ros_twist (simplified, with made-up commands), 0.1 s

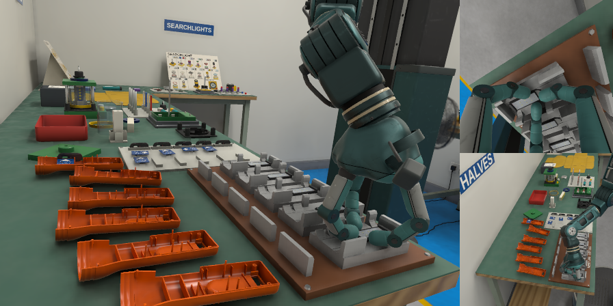R 237 342 17, 0 0 -100, 57 -82 0, 18, tips 0 -20 137, 12 7 134, -16 10 137. Base. Camera 537 634 225, -35 -90 -27, -94 34 8

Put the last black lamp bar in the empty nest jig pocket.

twist: {linear: {x: 0.000, y: 0.000, z: 0.000}, angular: {x: 0.00, y: 0.00, z: 0.00}}
gripper: {position: 0.015}
thumb: {thumb_x: 0.000, thumb_y: -0.016, thumb_z: 0.010}
index: {index_x: 0.000, index_y: 0.000, index_z: 0.000}
middle: {middle_x: -0.013, middle_y: 0.002, middle_z: 0.004}
cmd_vel: {linear: {x: 0.000, y: 0.000}, angular: {z: 0.00}}
